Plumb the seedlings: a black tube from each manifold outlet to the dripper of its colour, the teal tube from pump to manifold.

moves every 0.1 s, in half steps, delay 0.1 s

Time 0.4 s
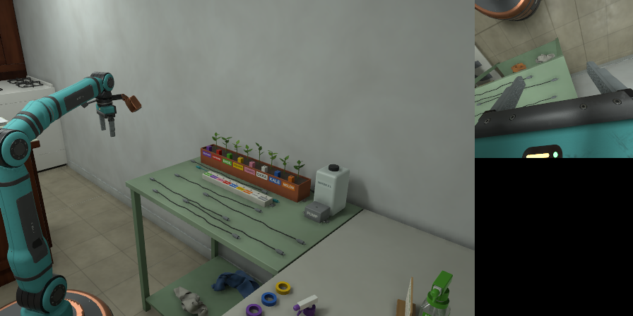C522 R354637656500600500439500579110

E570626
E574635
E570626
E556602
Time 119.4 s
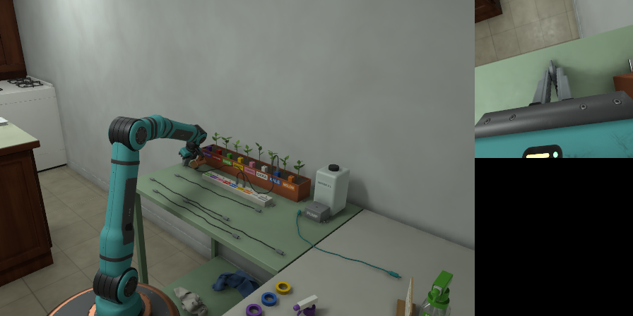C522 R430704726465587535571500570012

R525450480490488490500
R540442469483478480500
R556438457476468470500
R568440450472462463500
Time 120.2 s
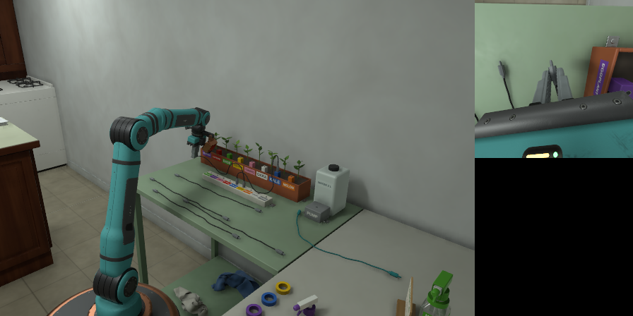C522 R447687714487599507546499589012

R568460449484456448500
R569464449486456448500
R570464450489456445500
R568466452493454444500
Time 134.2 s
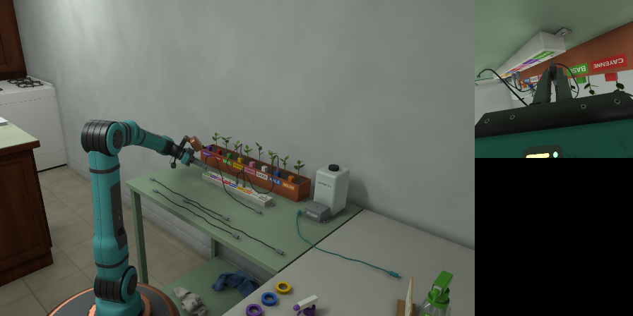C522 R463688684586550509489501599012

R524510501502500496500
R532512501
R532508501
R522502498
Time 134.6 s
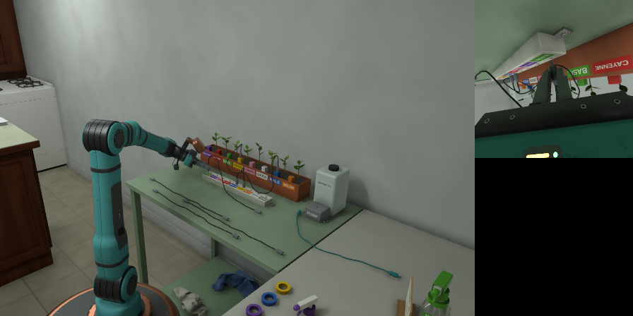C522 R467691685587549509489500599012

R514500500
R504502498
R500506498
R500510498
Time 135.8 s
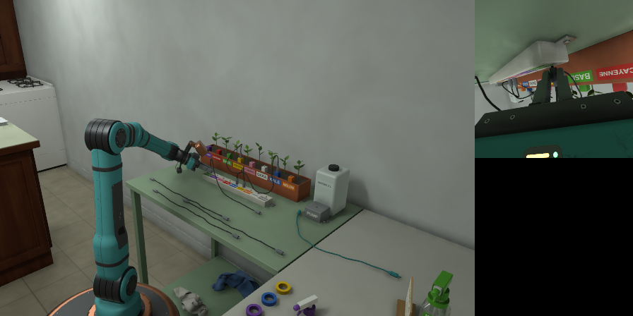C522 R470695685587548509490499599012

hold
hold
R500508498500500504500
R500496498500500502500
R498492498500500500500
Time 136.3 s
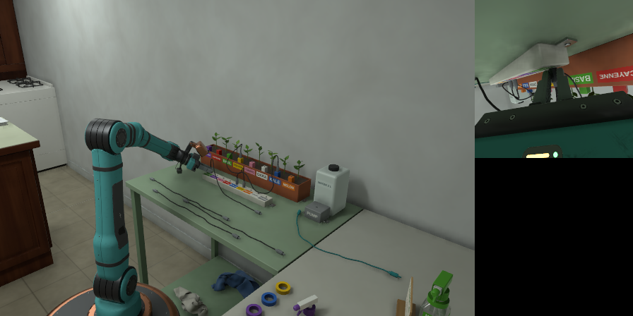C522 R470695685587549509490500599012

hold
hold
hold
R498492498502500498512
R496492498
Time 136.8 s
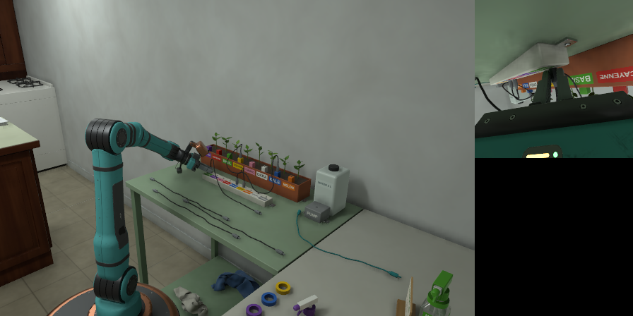C522 R470695685587549509490500599012

R486484497
R470474495500498500500
R444454492500492504500
R421432488499482510500
R415426488496470520500
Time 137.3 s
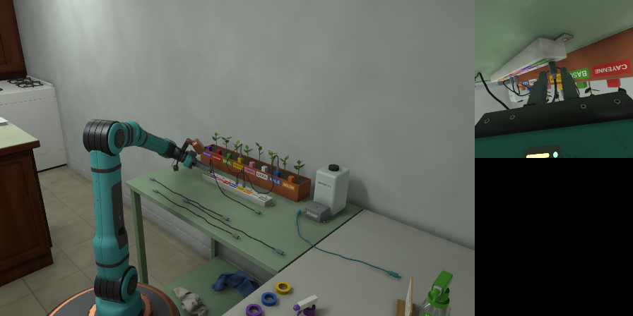C522 R464690685586550511487500599024

R415420485494460529500
R431420470489452535500
R457426453489448534500
R497448437487448531500
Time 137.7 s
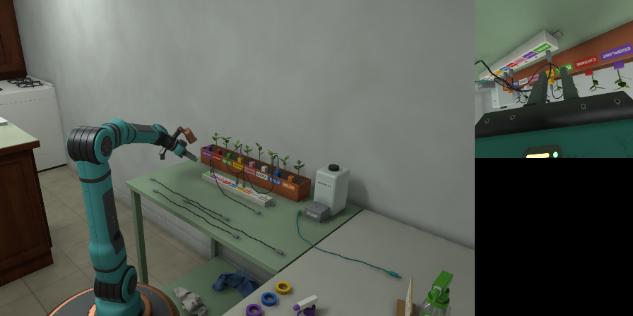C522 R450677681571565528463501593024

R529468430485452528500
R549486429483454527500
R555492431479454525500
R557496432479452524500
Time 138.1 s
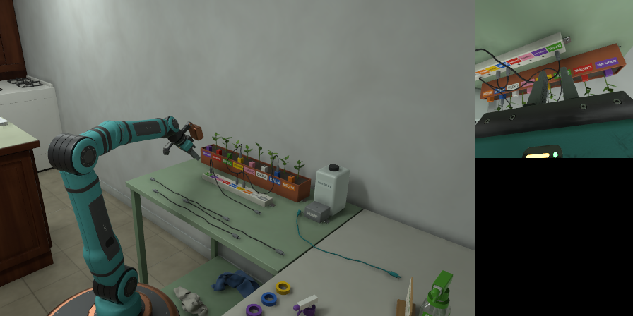C522 R455671669547579538437500577024

R560498433474450523500
R562502432471448522500
R565502431470446520500
R567506429467444518500
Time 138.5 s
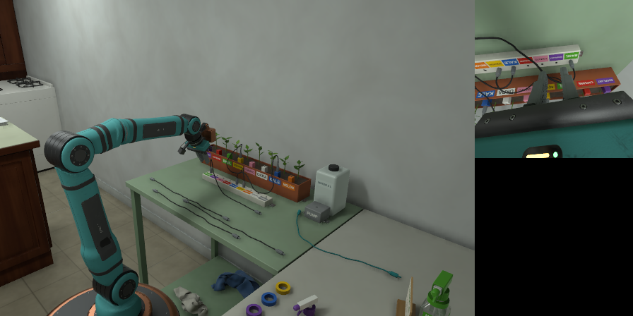C522 R466671656523591536416500554024

R569506428462444515500
R570508428461442511500
R572508427460442508500
R572508427460442504503
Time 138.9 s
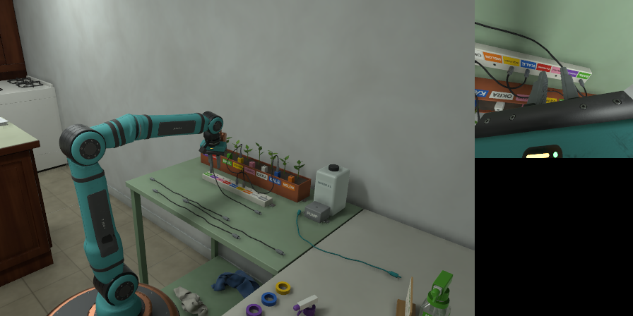C522 R479673644504598520402500521024

R573508427458444501500
R573510427458444497500
R575510425458444493500
R578512426459444490500
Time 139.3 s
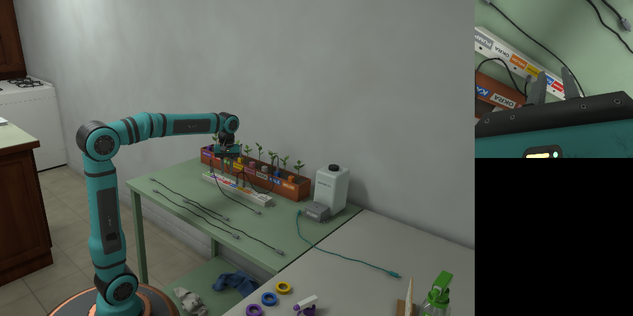C522 R493675631501600496401500485027

R580510424460444486500
R585512423463444483500
R587512420465446480500
R589512419469448478500
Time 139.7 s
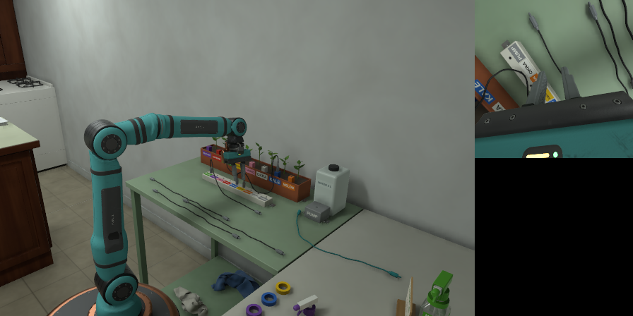C522 R508677617513596476412500452027

R583510424473454479500
R575510433477462481500
R558506449484472484500
R540504466490482488500
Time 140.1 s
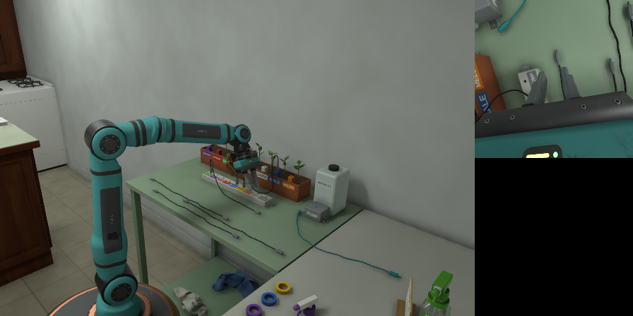C522 R522680603531589467428500430027

R520500483494490492500
R507498493
R500498497499498499500
hold
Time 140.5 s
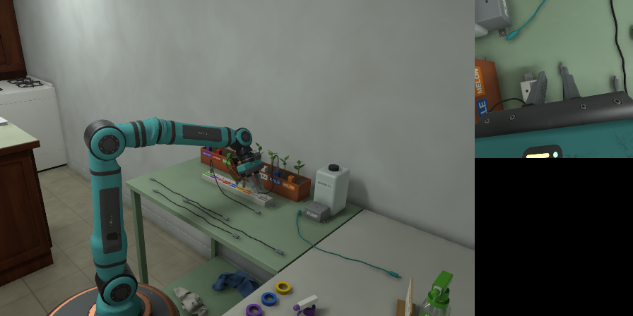C522 R526680600537587466433500426027

hold
R497520494500504500500
R495544488500510500500
R495576480500516500500
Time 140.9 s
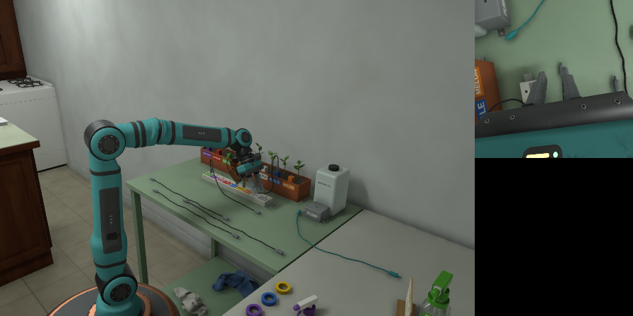C522 R526682600536587466432500427027

R493590479500520500500
R494586480500518500500
R495570487
R497546495
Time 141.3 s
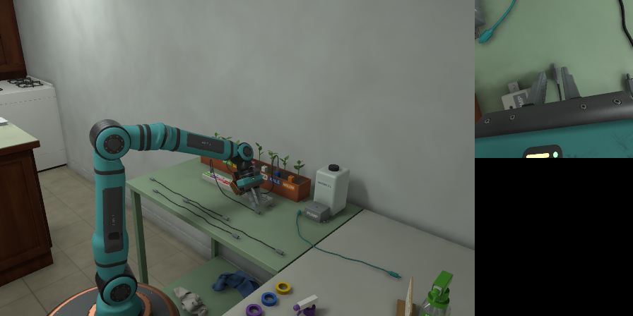C522 R526698596532587462424500435027

R496532499
R499516502
hold
R498500499
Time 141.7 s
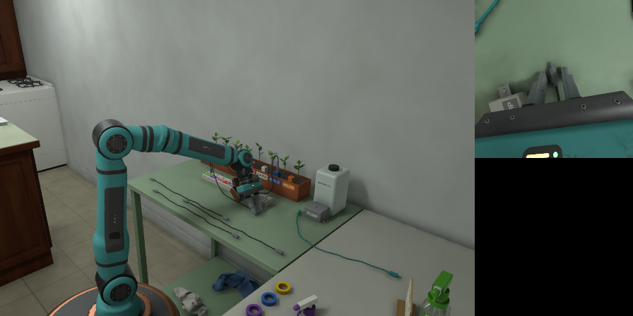C522 R525704596532587462424500435027

R498498499500502500473
hold
hold
hold
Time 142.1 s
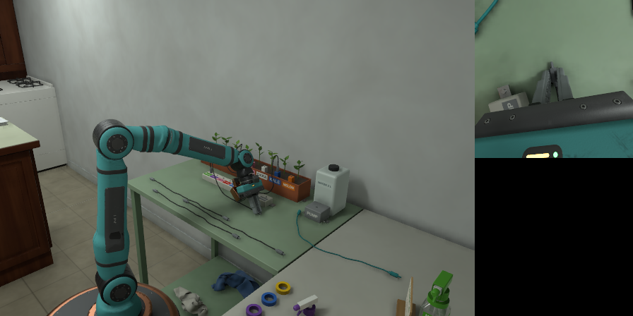C522 R526704596532587462423500436012

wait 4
R497500500
hold
hold
R492486506
R487470513503504503500
R472452531509510505500
R458442548517520511500
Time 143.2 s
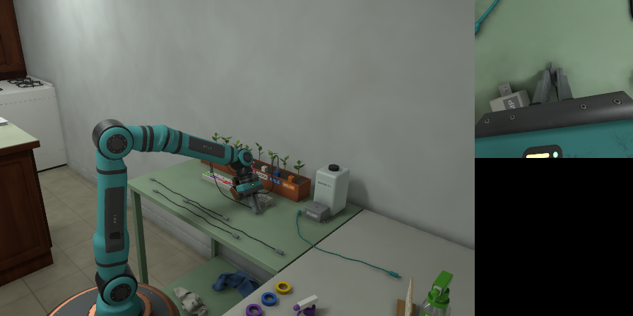C522 R525702597531587462423500436012

R441438568523530516500
R430438580530538520500
R424442589535542519500
R423448589540544519500
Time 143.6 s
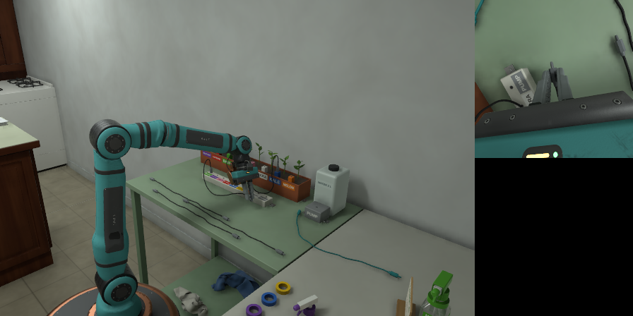C522 R515692608518593469414500450012

R423452587543544517500
R426456584544546514500
R428458584545548511500
R429460583546548507500
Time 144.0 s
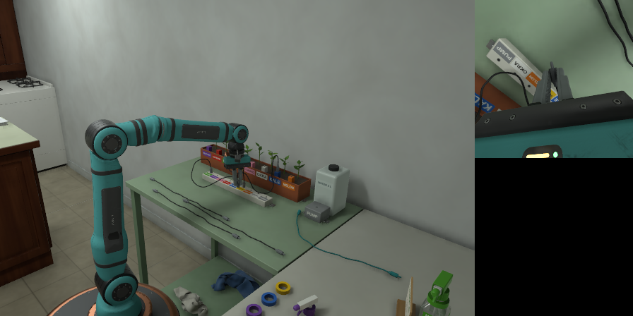C522 R502683624503600491403501475012

R431462583548548504500
R432464584548548501500
R434464585548548497500
R435464586548548493500
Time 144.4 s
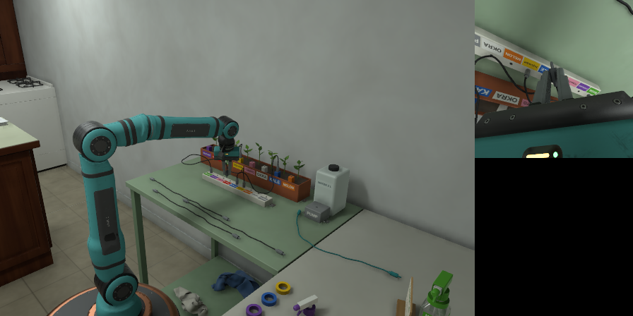C522 R490677639501598519400500506012

R441466588547548488500
R446468593546548484500
R452470601544548481500
R460474605544546479500
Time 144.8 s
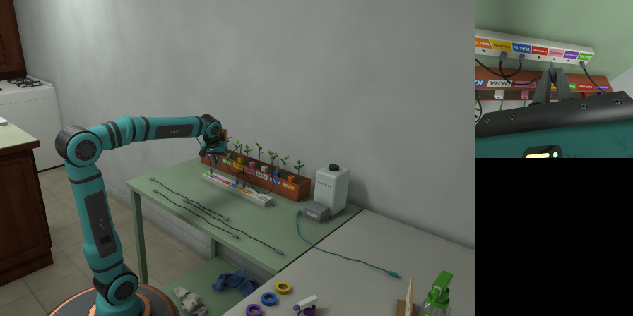C522 R479671655517589543406501535012

R474478605538542478500
R487484599534540479500
R503488596529536479500
R517496592526532478500
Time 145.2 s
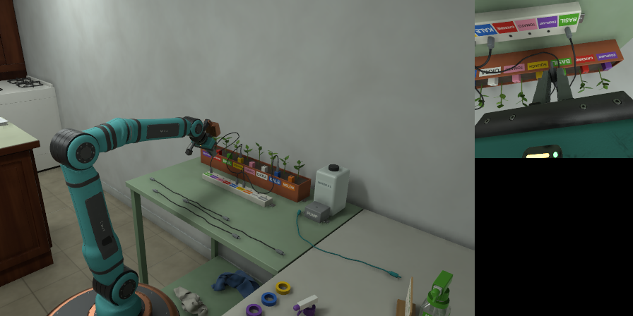C522 R474667674541574554420501560012

R528502589523530478500
R541506585522528480500
R553510577520526480500
R553512561515520484500
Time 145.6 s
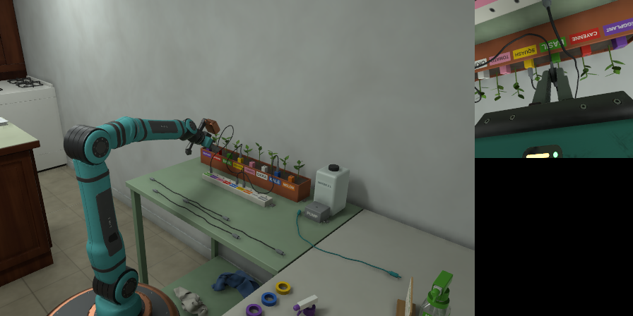C522 R478667690560559553433500575012

R545510543510514488500
R528504522
hold
hold
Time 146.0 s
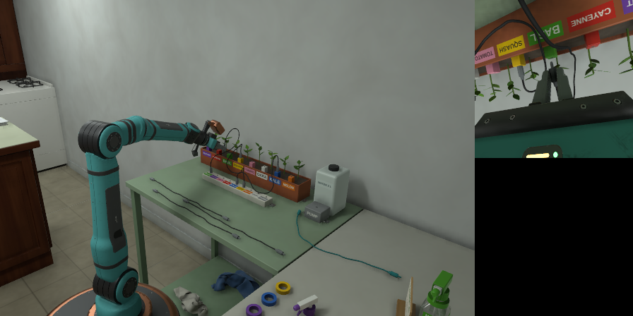C522 R487670700570550551441500581012

hold
R500498497
hold
R501498496
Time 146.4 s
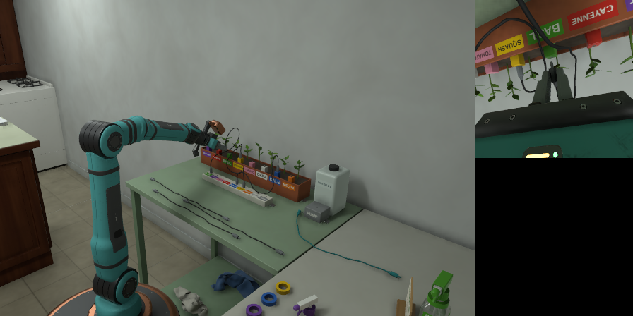C522 R487670700570550551441500581012

hold
R501498496
hold
hold
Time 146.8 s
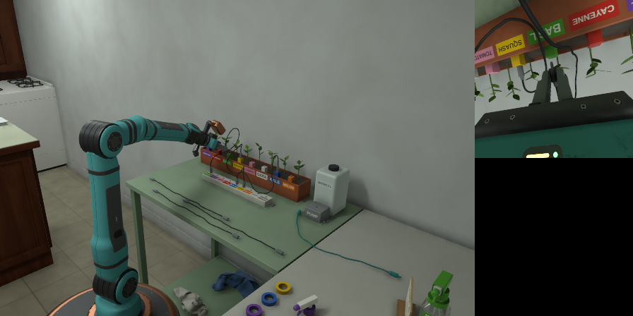C522 R487670700570550551441500581012

hold
R500496497
R503498500501500498500
R511504505506500492500
R519512514508500489500
R524512518507500490500
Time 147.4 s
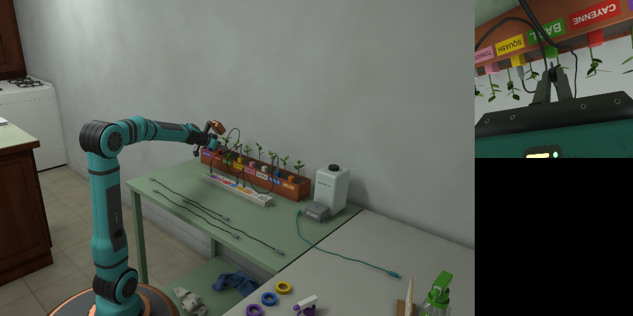C522 R488670700571549551441500581012

R524508518
R517502510
R509502504
R503502500
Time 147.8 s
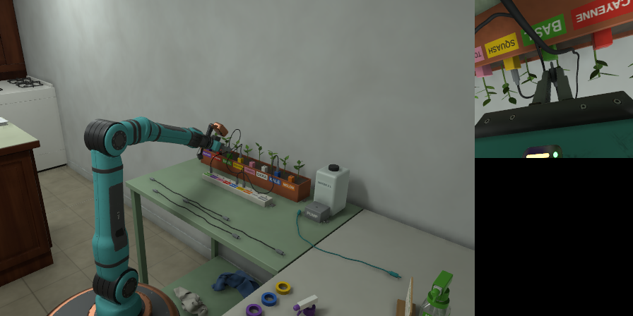C522 R493673704573544553441500581012

R500506497
R500510497
R500516497
R501522498498500503500
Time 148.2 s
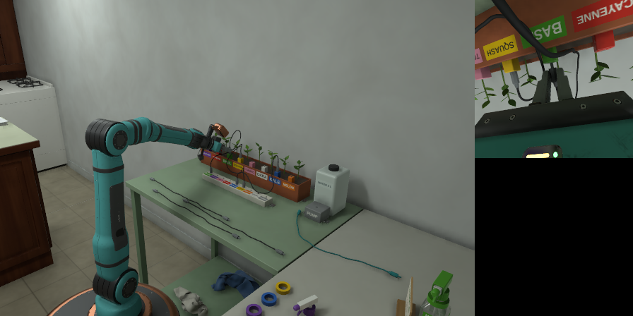C522 R493673704573544553441500581012

R501528498
R503532500496500505500
R503536500495500506500
R503536500
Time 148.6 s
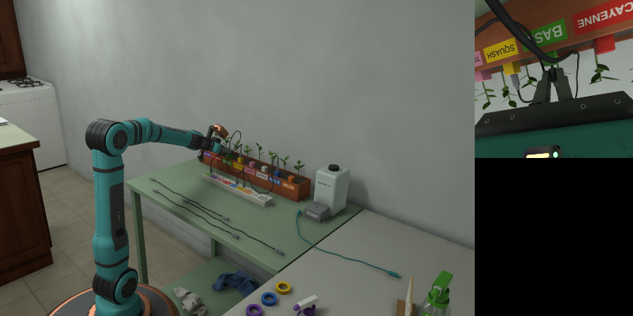C522 R493675704573543553441500581012

hold
hold
hold
hold
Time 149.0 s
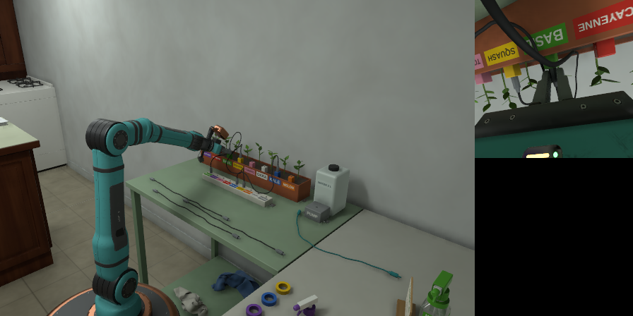C522 R493676704573543553441500581012

hold
R501512498495502504500
R500500497499502502500
R500496497
R500496497499500502500
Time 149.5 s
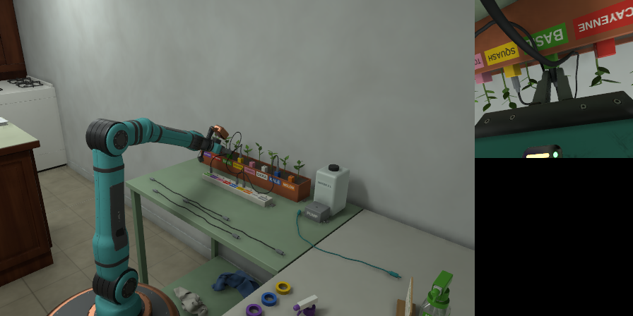C522 R493676704573544553441500581012

hold
hold
hold
R500498497500500500512
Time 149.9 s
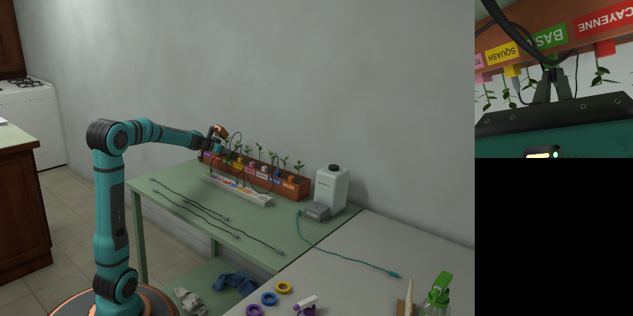C522 R493676704573544553441500581012

R498496496
R488490489
R475480480
R454464464496494505500
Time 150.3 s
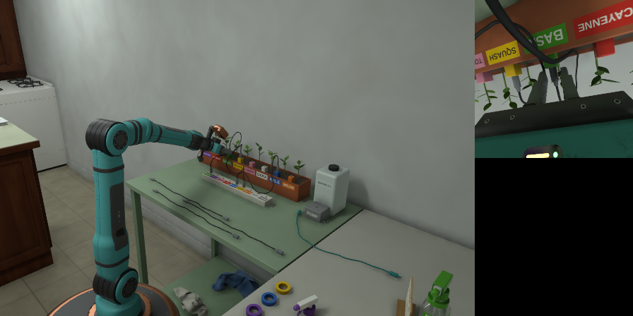C522 R492675703573544553441500581024

R438450453493488510500
R429444448489482514500
R431446449487478517500
R434452451483474517500
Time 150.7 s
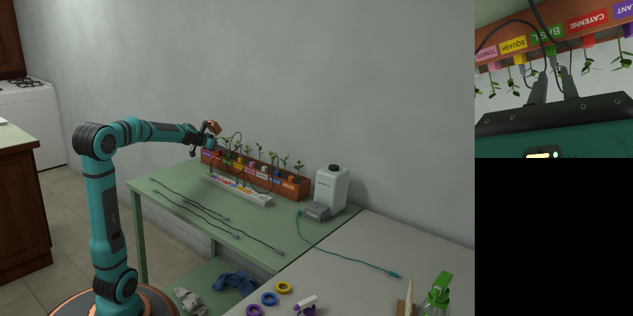C522 R481667695566551556435500576024

R436450449481472518500
R431448445479468519500
R431448436474466522500
R436456418470460523500
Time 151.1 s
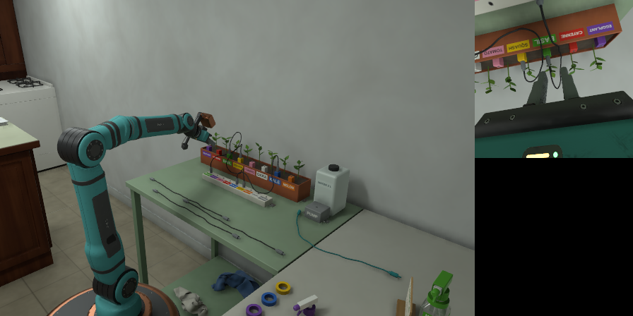C522 R469658686549564559423501564024

R450466397464456523500
R468482383461454522500
R488496377458452520500
R506512377455452518500
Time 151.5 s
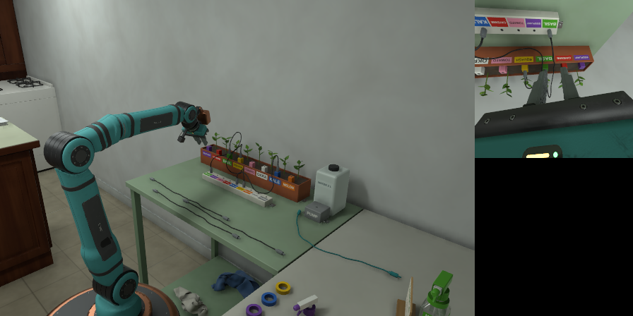C522 R461653668524581553409501541024

R518520379454452514500
R529528382453452510500
R533532384452454507500
R540534385452454503500
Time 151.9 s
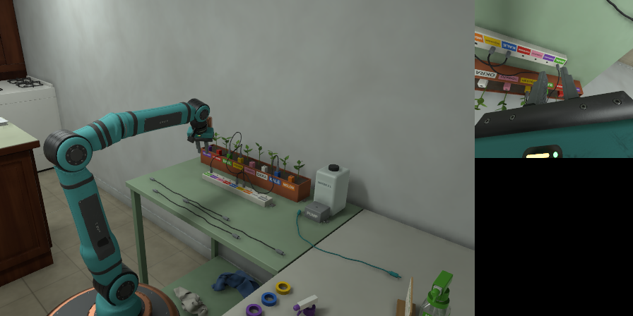C522 R464657647504594533401501511024

R542538387452454499500
R546540388450454496500
R547542389450454492500
R550544388453454487500
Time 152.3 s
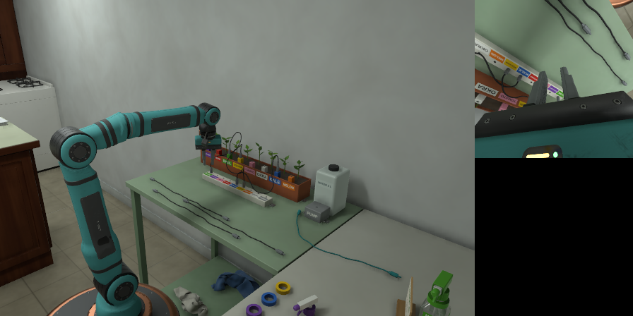C522 R472663627499600505402500481024

R551546386455454483500
R551550384458454481500
R552554383459456479500
R553558381462458477500
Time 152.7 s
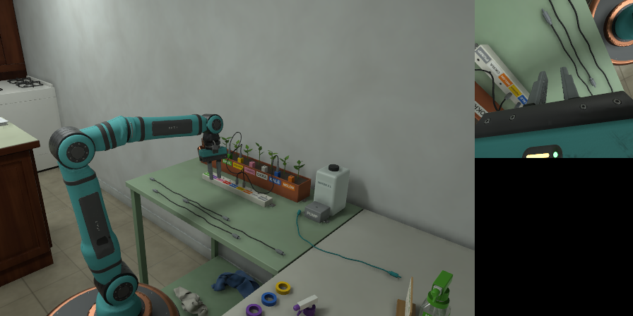C522 R480672607511597480412500453024

R551562386465462477500
R545564400471468478500
R536562422479474482500
R522554448487484487500
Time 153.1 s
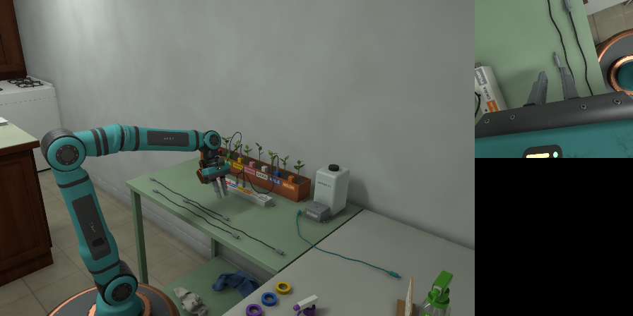C522 R489684588529590467425500434024

R513542471491490492500
hold
R503508494
hold
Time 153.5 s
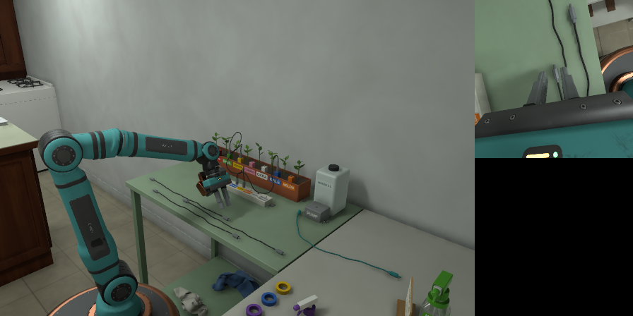C522 R492690583535587464429500430024

hold
R499498499
hold
hold
R497498500
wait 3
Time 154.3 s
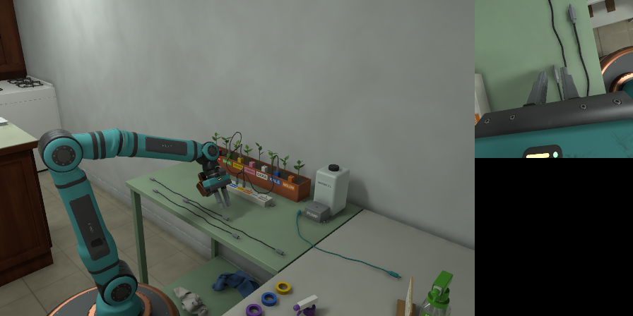C522 R491691583535587464429500430024

R499520499
R500542500
R500558500
R499556501
R497544500
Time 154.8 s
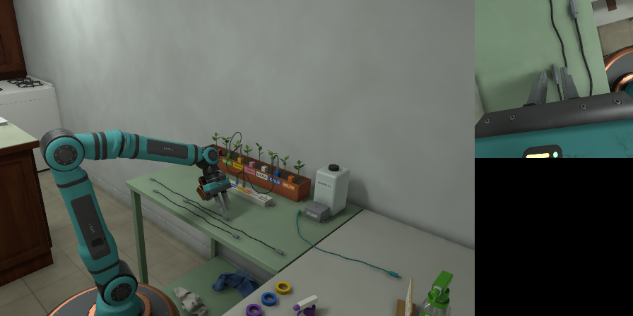C522 R492697583535586464429500430024

R497532500
R499516499
R499508499
hold
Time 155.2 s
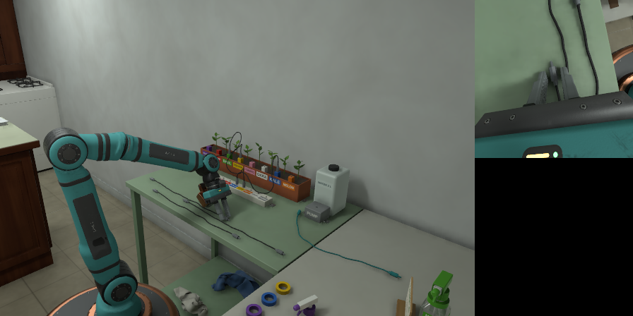C522 R492703583535586464429500430024

hold
R499504499501500499476
hold
hold
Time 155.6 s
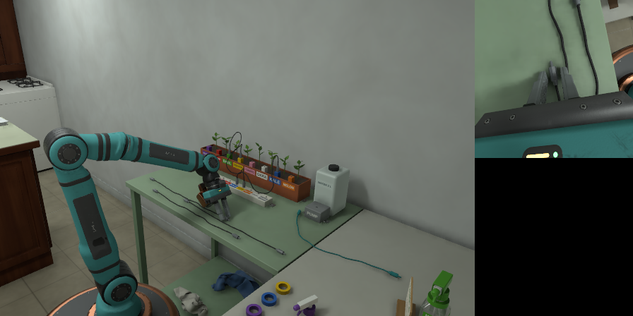C522 R491704583535586464429499430016

hold
hold
hold
hold
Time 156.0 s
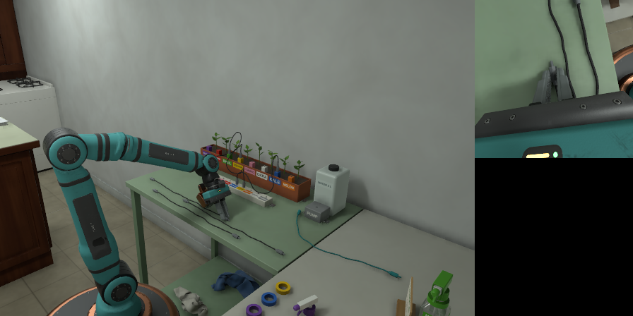C522 R491704583536586464429500430012

hold
R501488501503502503500
R503474506506506506500
R509458517513514513500
R513452529523524519500
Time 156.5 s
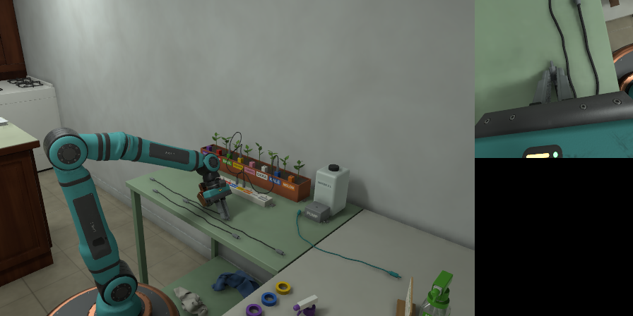C522 R492702583534587465428500431012

R522454542534532525500
R526460550542538530500
R529466552547542530500
R528472552551544529500
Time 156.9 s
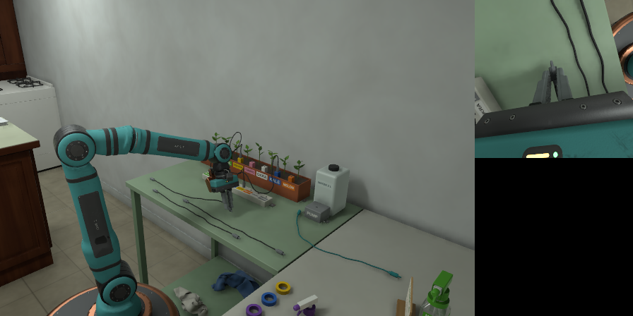C522 R495694590515596478417500445012

R528476552553544523500
R526478552555544519500
R525482551557542514500
R526484550557544512500
